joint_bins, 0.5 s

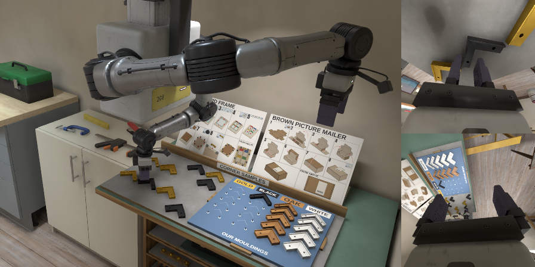R joints 108 14 -93 73 -73 96 -121, 584 -35 589, 0 0 -100, 0 -100 0, 94. L joints -15 37 -102 116 -22 -83 149, -135 128 52, 0 0 -100, 71 -71 0, 28. Torso joints 623. Base. Camera 732 -906 902, -46 78 -43, 84 53 7

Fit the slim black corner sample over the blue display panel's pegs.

128 128 128 128 128 128 128 255 128 125 132 113 130 140 129 77 128 128 128 128
